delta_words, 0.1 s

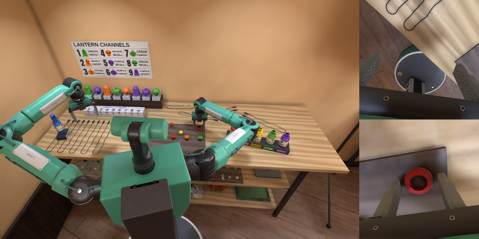R 124 981 1062, 1 100 -1, 100 -1 -7, 56. L -564 708 868, 0 100 0, 87 0 50, 110. Base. Camera 1010, -2 65 76, 100 2 0

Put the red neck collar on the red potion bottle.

R down 7 tipaway 0 L right 0 B500500500
